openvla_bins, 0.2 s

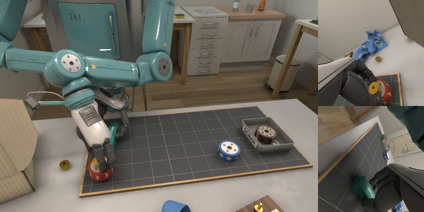R -138 80 614, -2 99 16, 100 3 -5, 21, tips 13 28 124, 21 64 125, 3 65 124. L -144 128 496, -1 82 57, -71 -41 57, 32, tips 15 -23 124, 24 -70 125, 7 -70 125. Base. Camera 451, 1 -82 -58

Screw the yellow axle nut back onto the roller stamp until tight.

128 128 128 128 128 128 17 128 128 128 128 128 128 128 128 128 128 128 128 129 128 128 75 128 124 128 128 130 128 128 131 128 128 128 128
